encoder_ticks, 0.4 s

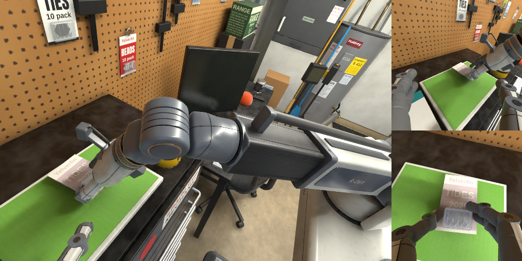R joints -38 102 136 -18 -71 112, 618 191 393, 58 9 -81, 27 -96 8, 43, tips 0 -30 145, 12 23 144, -12 36 147. L joints 46 101 64 71 -93 14, 549 350 488, 68 -66 -33, -68 -73 5, 126, tips 0 75 145, 12 -74 147, -12 -74 147. Torso joints 715. Camera 377 348 771, 24 -73 -64, -87 -46 20
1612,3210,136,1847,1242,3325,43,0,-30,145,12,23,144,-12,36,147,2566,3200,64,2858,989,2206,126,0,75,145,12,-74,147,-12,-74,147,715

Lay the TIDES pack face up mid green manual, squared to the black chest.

1562,3172,148,1780,1235,3467,28,0,-20,142,12,22,144,-12,22,145,2566,3200,64,2858,989,2206,126,0,75,145,12,-74,147,-12,-74,147,715
